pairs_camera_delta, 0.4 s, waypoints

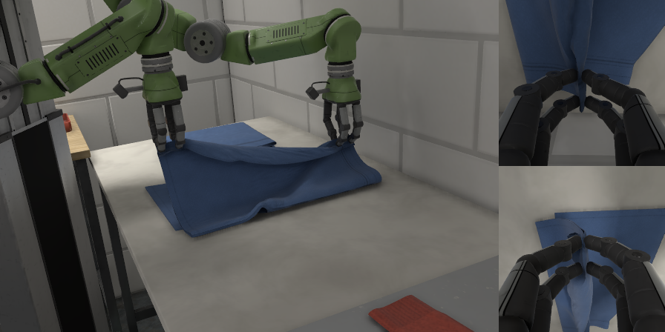R -164 -45 1042, 9 94 33, -39 -27 88, 0, tips 18 -5 145, 18 10 145, -18 11 146, -18 -5 145. L 223 -67 1216, 9 94 33, -39 -27 88, 1, tips 18 6 146, 18 -11 147, -18 -8 147, -18 10 147. Base. Camera 452, -9 -94 -33

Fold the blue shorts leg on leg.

R: position x=+0 y=+0 z=+0 rotation rx=+0.0 ry=+0.0 rz=+0.0 thumb thumb_x=+0 thumb_y=+26 thumb_z=-17 index index_x=+0 index_y=-38 index_z=-27 middle middle_x=+0 middle_y=-41 middle_z=-30 ring ring_x=+0 ring_y=+38 ring_z=-29 | L: position x=+7 y=+3 z=-13 rotation rx=+0.0 ry=+0.0 rz=-0.1 grip=-1 thumb thumb_x=+0 thumb_y=-31 thumb_z=-20 index index_x=+0 index_y=+43 index_z=-31 middle middle_x=+0 middle_y=+43 middle_z=-33 ring ring_x=+0 ring_y=-42 ring_z=-31 | base forward=-9 left=+12 turn_left=+0.0
